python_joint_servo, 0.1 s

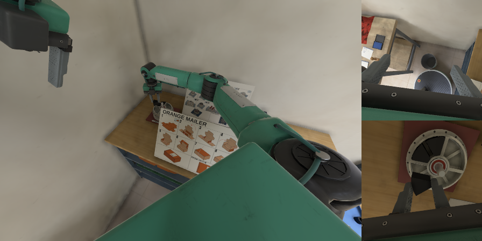R joints 78 23 -80 56 -102 88 61, 767 -210 154, -1 -1 -100, -48 -88 1, 33. L joints 151 15 -106 106 134 -115 -66, 379 100 589, 10 58 -81, 64 -66 -40, 110. Torso joints 776. Base. Head -30 49. Camera 125 -38 684, 57 -33 -75, -50 -87 0
right.servo_j([1.366, 0.401, -1.403, 0.971, -1.781, 1.540, 1.057])
right.gripper.move(0.033)
left.servo_j([2.642, 0.263, -1.843, 1.854, 2.334, -2.008, -1.156])
left.gripper.move(0.110)
torso.move(0.776)
base.move(0.000, 0.000, 0.000)
head.move(-0.520, 0.851)

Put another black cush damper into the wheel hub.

right.servo_j([1.335, 0.370, -1.412, 0.914, -1.798, 1.488, 1.033])
right.gripper.move(0.027)
left.servo_j([2.643, 0.263, -1.843, 1.855, 2.336, -2.008, -1.155])
head.move(-0.518, 0.851)
